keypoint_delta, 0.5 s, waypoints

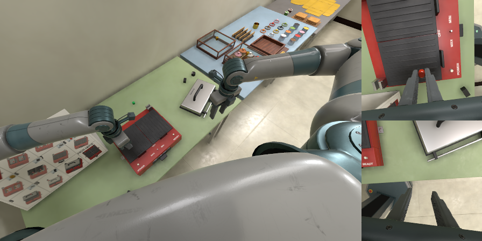R 180 588 366, 0 100 -1, 85 0 52, 49. L -257 653 227, 0 100 1, 69 1 -72, 17. Base. Camera 779, 0 87 49, 100 0 0

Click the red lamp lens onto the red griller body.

R500500500 L545527424489500511512500487 B500500500
